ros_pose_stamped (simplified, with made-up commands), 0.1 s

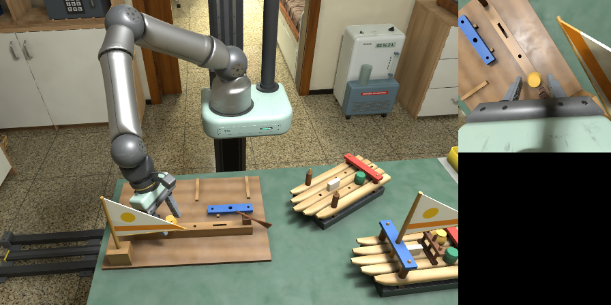R 550 -200 63, 18 30 -94, 86 -51 0, 53. Camera 1148 -72 780, -77 4 -64, 7 100 -3
pose: {position: {x: 0.5500, y: -0.1995, z: 0.0625}, orientation: {x: -0.855, y: -0.488, z: -0.154, w: 0.089}}
gripper: {position: 0.0529}

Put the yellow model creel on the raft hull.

pose: {position: {x: 0.5501, y: -0.1995, z: 0.0628}, orientation: {x: -0.855, y: -0.488, z: -0.154, w: 0.088}}
gripper: {position: 0.0201}
